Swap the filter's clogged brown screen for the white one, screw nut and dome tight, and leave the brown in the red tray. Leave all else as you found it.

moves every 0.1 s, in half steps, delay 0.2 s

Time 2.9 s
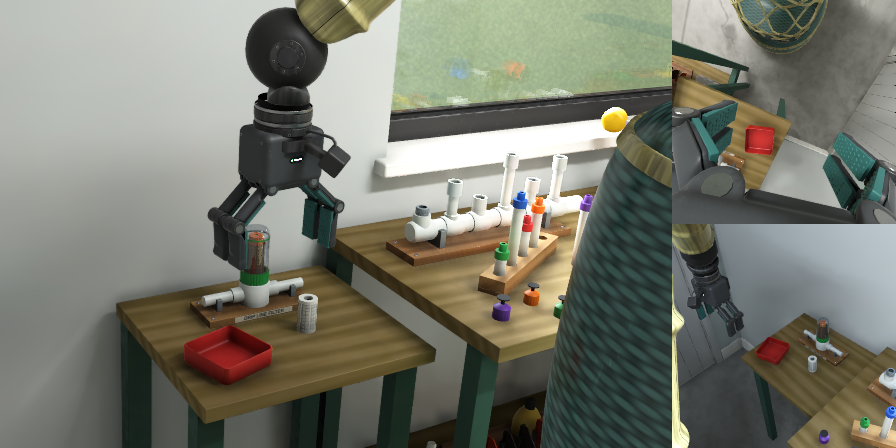C521 R492602490500600500423500436112e582465496

hold
R499500506500506500500
R497498518500516500500
R494496540500530500500
R491496561500544500500e501504520
R488496581500552500500e499508536
R486494595500554500500e494508525
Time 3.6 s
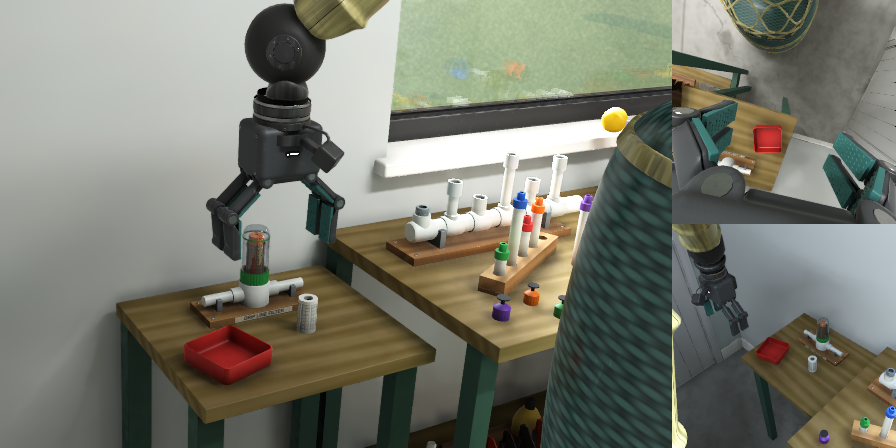C521 R490601498500600500411500454112e582465497

R485492599500556500500e490508511
R485492599502556500500e487510504
R485494601502556500500e483510506
R487494601500554500500e479512505
R487492599500554500500e475514506
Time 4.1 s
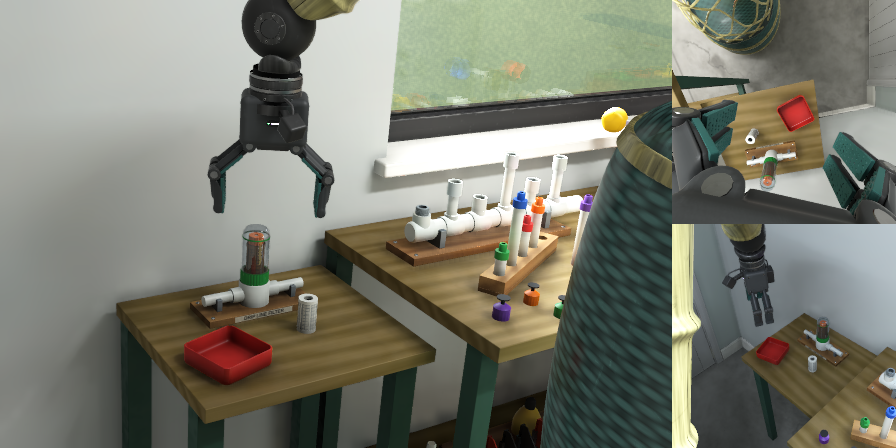C521 R487600524500600499400500504112e579468502

R485494599502556500500e473518508
R486494595502556500500
R487494585502554500500
R490494565502544500500
R494498542502532500500
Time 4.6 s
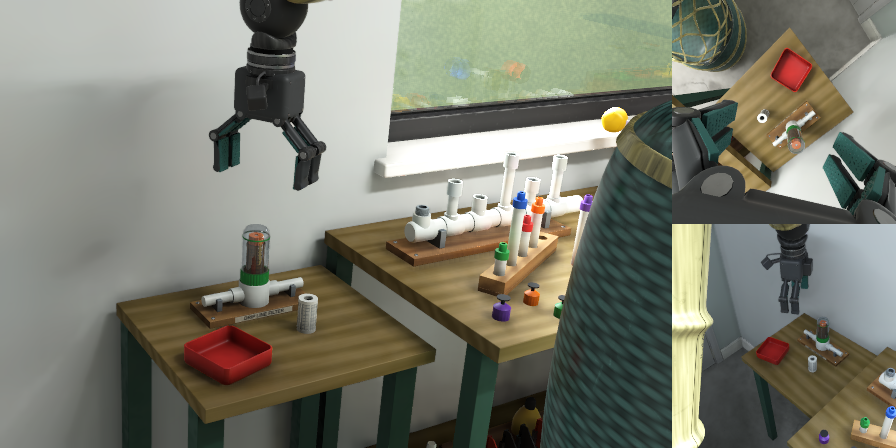C521 R483598548500600499412501548112e573472504

R495498521502520500500
R499498508
hold
hold
R499510506500518500460e503504519
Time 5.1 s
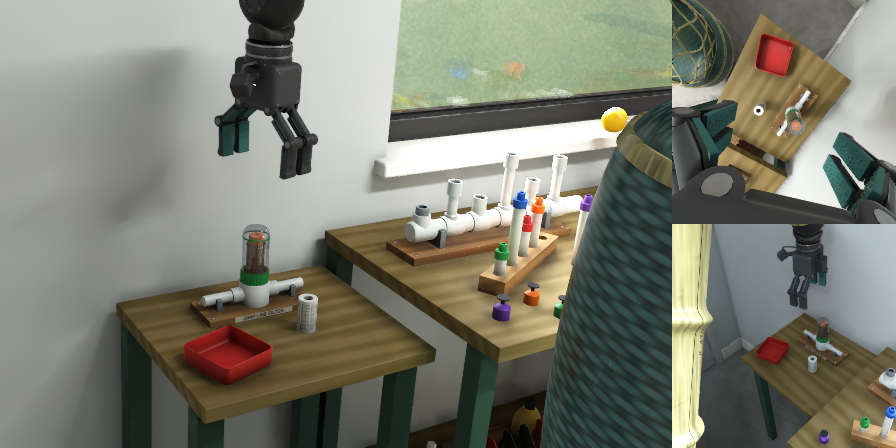C521 R482597556500600500425500566112e569474504

R498524516500538500460e493512521
R495548534500554502460e476526527
R491566545500564500475e463538531
R491580547500570500500e458546538
R492588541500570500500e457548534
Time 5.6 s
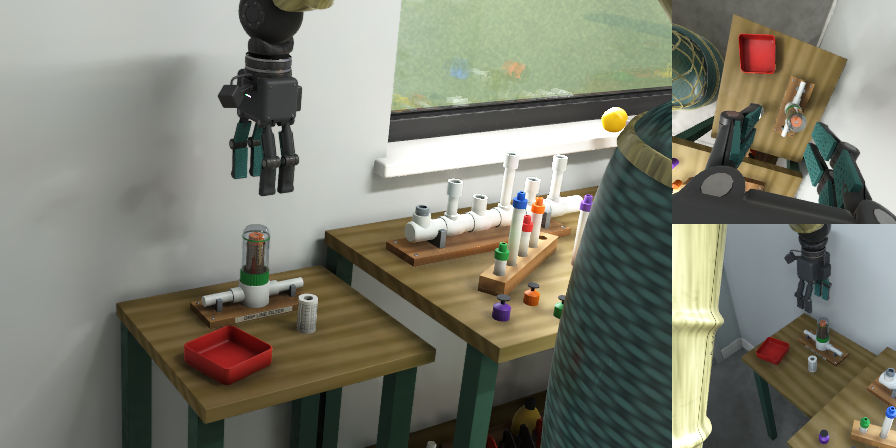C521 R481606562500600500454500589065e564480510

R496590526502570500500e451548515
R499588510502568500500e458542512
R500576502502556500500e465536507
R500562500500540502500
R500544498500522502500
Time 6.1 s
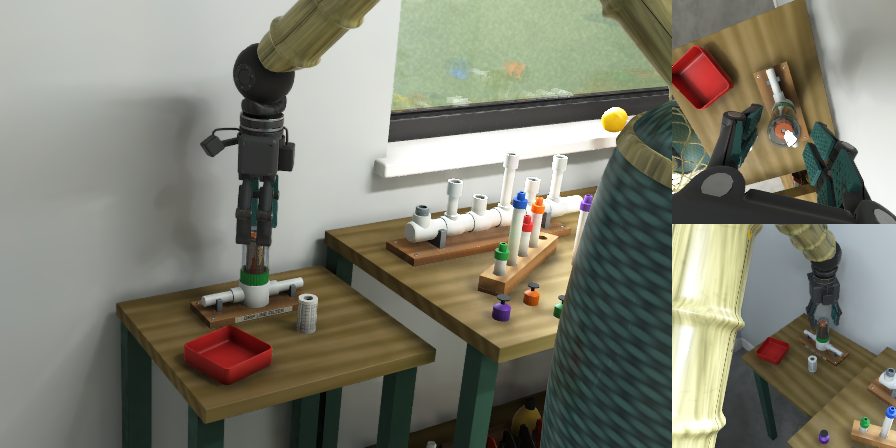C521 R480629569500600500514500599065e553492516

R500526498502506500469
R502512500
R500504500
hold
R500500502500500500500
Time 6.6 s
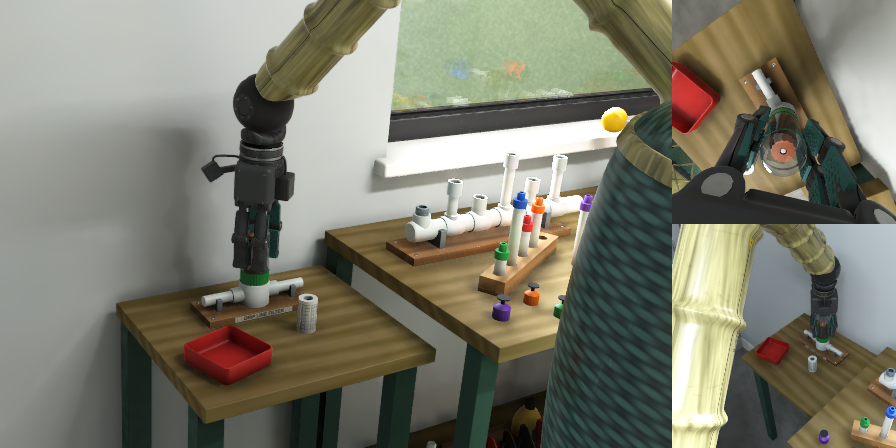C521 R480636568500600500523500597039e549495516

hold
R500500502500500500494
hold
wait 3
R500500502500474500500
R500500502500444500500
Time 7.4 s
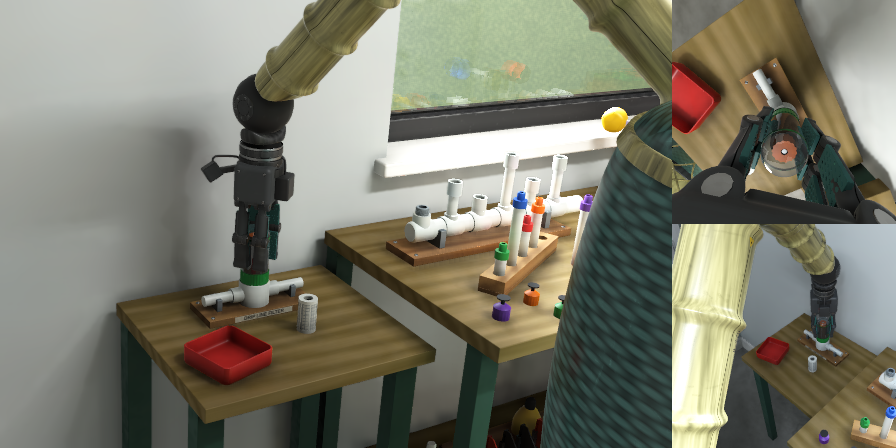C521 R480636568500600500523500597039e549495516

R500500502500418500500
R500500502500400500500e542500569
R500500502500394502500
R500500502500394502500
R500500502500394500500e546514571
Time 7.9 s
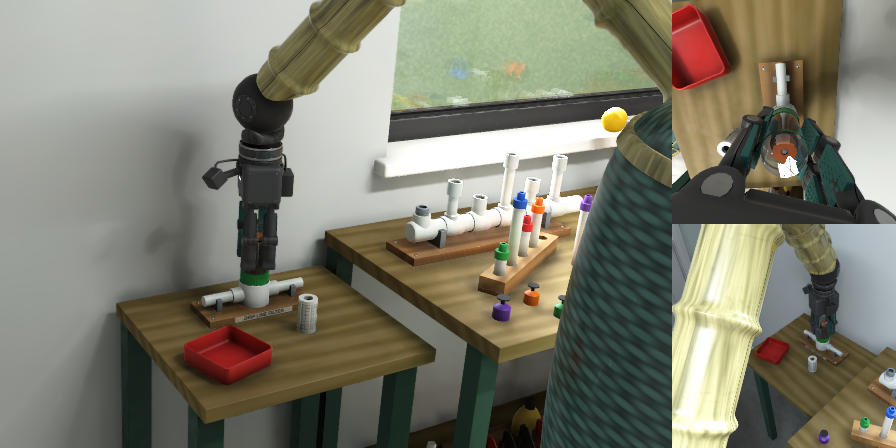C521 R480636568501600500459500591039e558495529

R500498502500392500500
R502498502498394502500
R502498500498394500500
R502498500500394500500e541528565
R502498500500394500500
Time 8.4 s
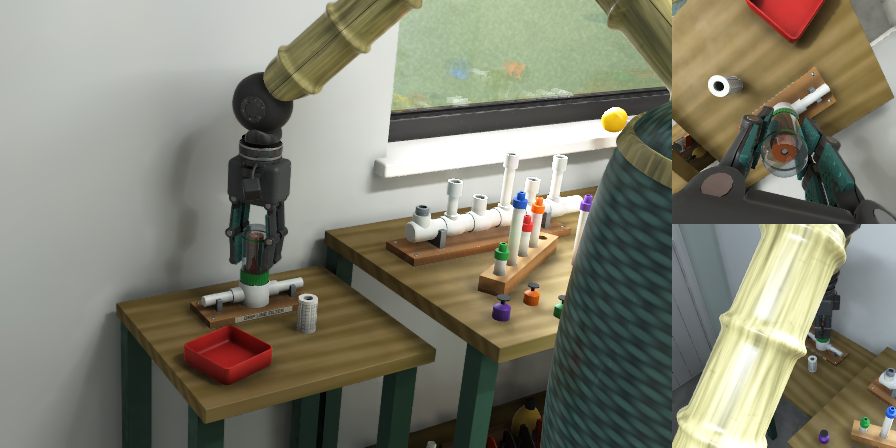C521 R480636568500600500403500526039e566499543

R502498500500394500500e539536564
R502498502500394500500
R502498502500394500500
R504498503500394500500e533540551
R504498503500394498500
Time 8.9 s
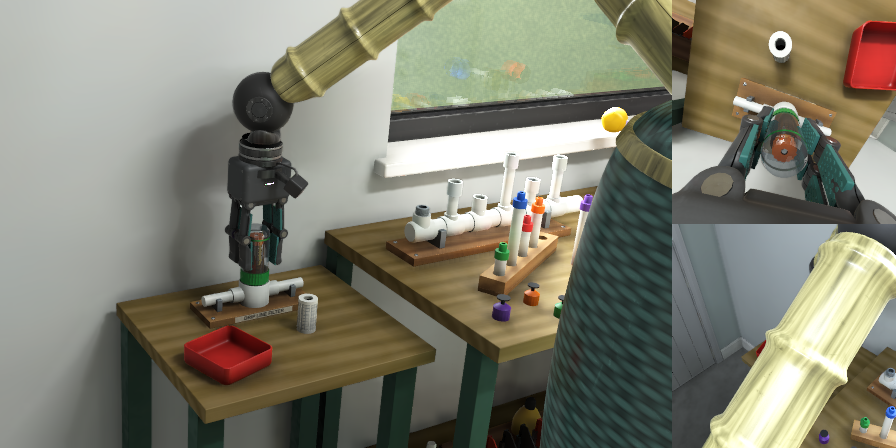C521 R480636568500600500432500427039e578509561

R504498503500394498500e528544547
R504498503500394498500
R504498503500394500500
R503498505500394500500e523542536
R503498505500394500500
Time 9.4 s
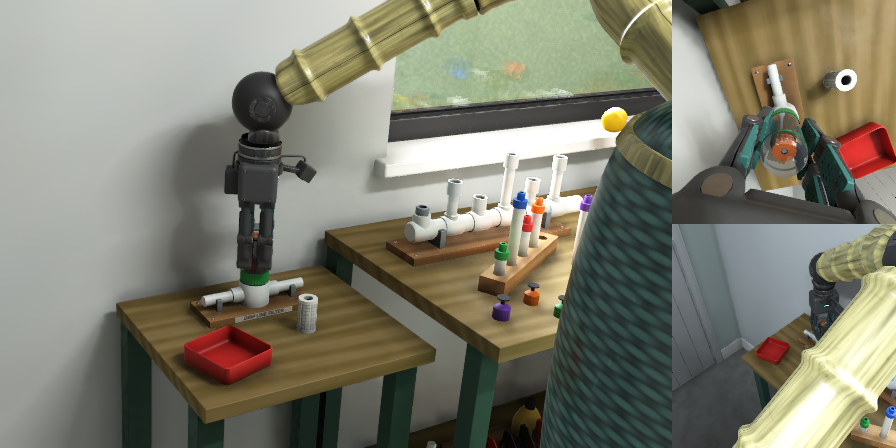C521 R480636568500600500524500403039e585519573

R503498505502394500500e520538529
R503498505502394498500
R503498505502396500500e517536525
R503498505502396500500
R503498507502394500500e515532520
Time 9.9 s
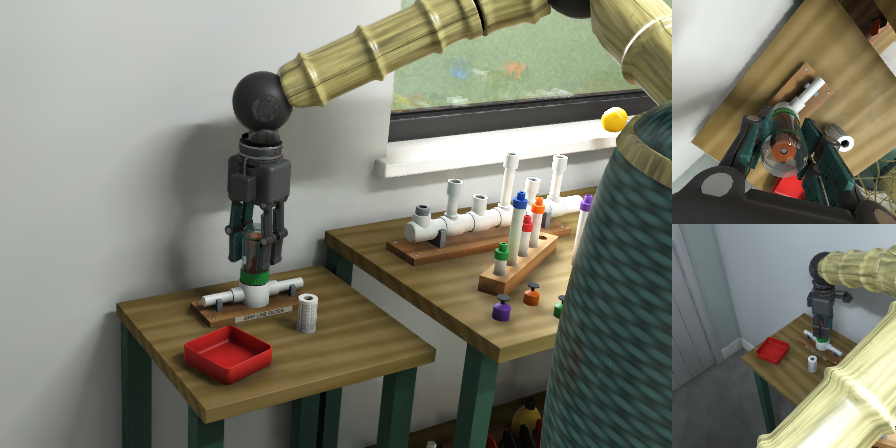C521 R480636568500600500594500466039e590530580

R503498507502396500500
R503498507502412500500e512524514
R503498507502432500500
R503498507502462500500
R503498507502486500500
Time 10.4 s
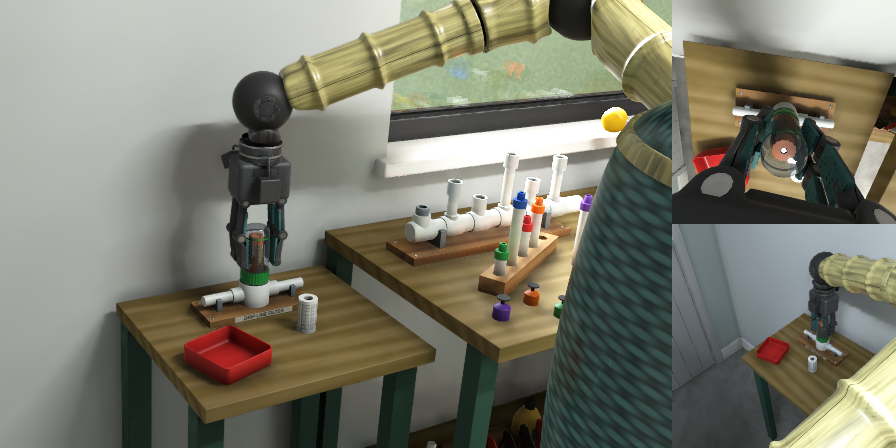C521 R480636568500600500585500552038e592537584

hold
hold
R503498507502506500515
R503498507502512500500
R501498504500532500500e500494498
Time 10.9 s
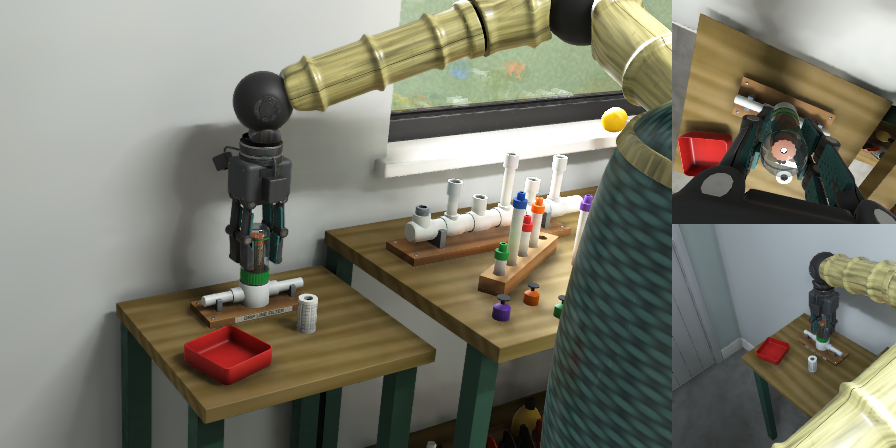C521 R480636568500600500578500562038e592537585

R498498498500556500500
R499500496500582500500e490480488
R500498498500598500500
R500500498500606500500e487466480
R500500498500608500500
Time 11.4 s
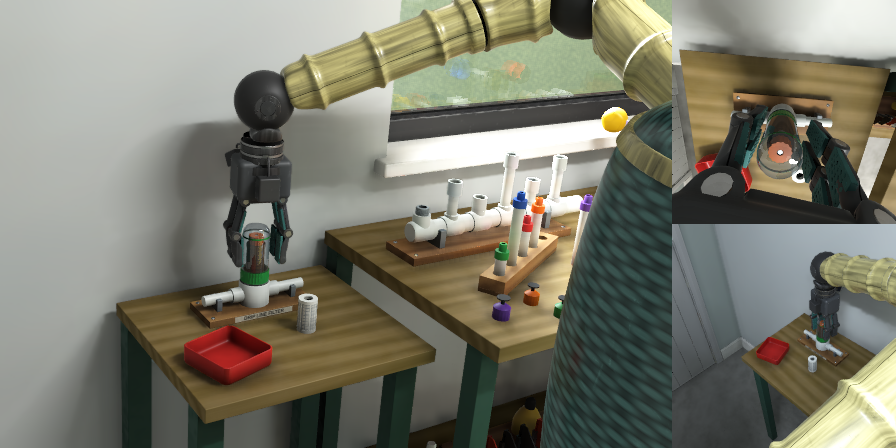C521 R480636569500600500598500518054e591533582

R498500498500608500500e485466478
R500498500500606500500
R500500498498606500500e483466475
R498498498498608500500
R498498498500608500500e480462469
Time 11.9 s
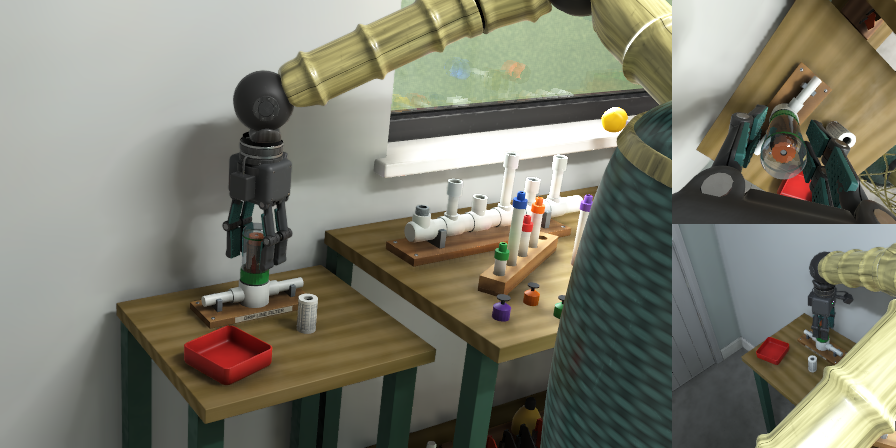C521 R480636569500600500569500427054e587523576

R498498500500606500500
R500500498500606500500
R500498500500608500500e476460458
R500498498500608500500
R500500500498608500500
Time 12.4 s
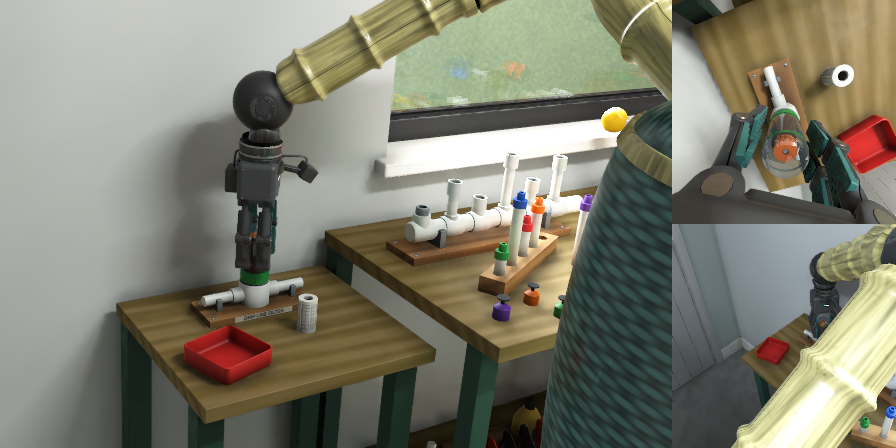C521 R480636568500600500476500403054e581512566

R498498500500606500500e471464453
R498498498500606500500
R500500498500606500500
R500500498500606500500e464468440
R498498498500606500500
